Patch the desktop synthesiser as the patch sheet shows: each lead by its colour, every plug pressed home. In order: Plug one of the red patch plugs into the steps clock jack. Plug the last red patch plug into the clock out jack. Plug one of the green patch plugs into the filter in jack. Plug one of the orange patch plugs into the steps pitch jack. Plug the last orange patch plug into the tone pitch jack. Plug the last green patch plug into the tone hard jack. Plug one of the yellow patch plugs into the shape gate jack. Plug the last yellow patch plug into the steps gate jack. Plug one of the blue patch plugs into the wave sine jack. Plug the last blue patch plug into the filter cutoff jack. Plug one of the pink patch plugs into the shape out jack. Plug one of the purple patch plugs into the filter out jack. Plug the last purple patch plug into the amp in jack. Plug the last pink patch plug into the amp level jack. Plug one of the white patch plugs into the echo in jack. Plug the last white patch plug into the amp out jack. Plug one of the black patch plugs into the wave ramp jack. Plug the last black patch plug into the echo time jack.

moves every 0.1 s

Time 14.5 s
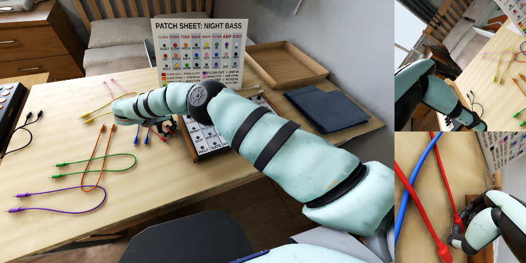C555 R480627334540587470560500580004t516527589i515550591m506537558e511553304 L398515290500600500526500403081t513510603i518411604m503410605e398493197 E486546

R501485499t500495500i499505500
R501484499t499495501i499506500m500500502
R501485499t499497500m500500503
R502489499
R502493499m500500502
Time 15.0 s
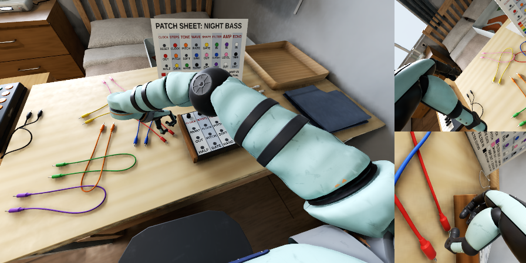C555 R480620334540587470560500580012t515522590i514556591m506537561e512547305 L398515290500600500526500403081t513510603i518411604m503410605e398493197 E486546

Ri500501501
hold
hold
R500498498500502500500
R500497497500504500500
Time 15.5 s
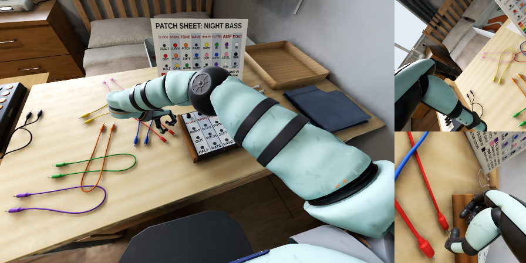C555 R480620333539587469562500579012t515522590i514557592m506536562e511547305 L398515290500600500526500403081t513510603i518411604m503410605e398493197 E486546

hold
hold
hold
R502501499
R502503500
R502506501
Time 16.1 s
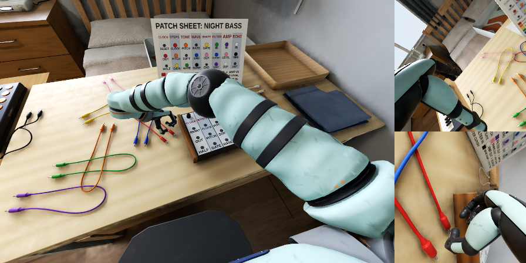C555 R480621333539587468563500578012t515522590i514557592m506536562e511548304 L398515290500600500526500403081t513510603i518411604m503410605e398493197 E486546

R502508500
R502510499
R502510499
R502507499
R502505500
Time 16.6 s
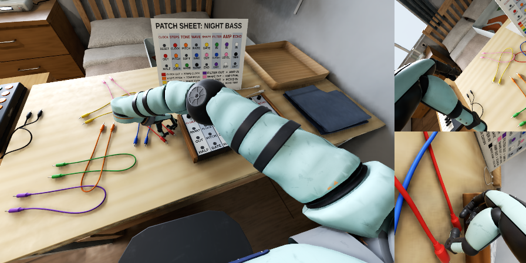C555 R480626334539587468563500578012t515522590i514557592m506536562e510552303 L398515290500600500526500403081t513510603i518411604m503410605e398493197 E486546

R501503500
R501501499
hold
hold
hold
R501499498t500505501i500495500
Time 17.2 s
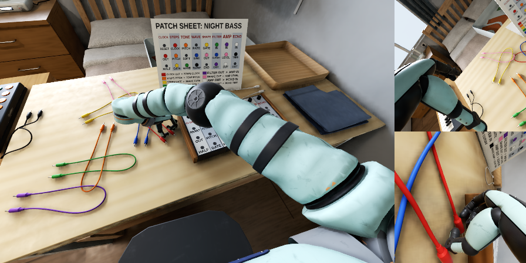C555 R480627334539587469563500578012t515522590i514557592m506536562e510554303 L398515290500600500526500403081t513510603i518411604m503410605e398493197 E486546

R501500497
R500500497t500504500i501495500
Ri500495500
R501500498t500501500i500495500
Rt500501500
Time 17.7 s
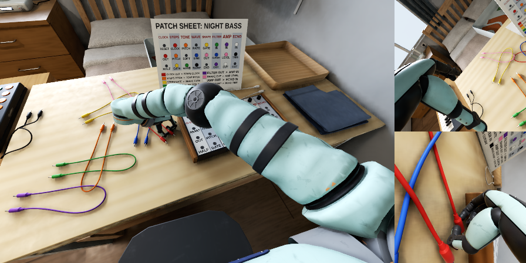C555 R480627333539587469563500578004t514527590i515550591m506536562e509554303 L398515290500600500526500403081t513510603i518411604m503410605e398493197 E486546

Rt500502500i500496500
R501500498500499500500t500498500i500499500
Rt501505497i501494497m500500499
Rt502513493i503487492m500500497
Rt503518490i504484489
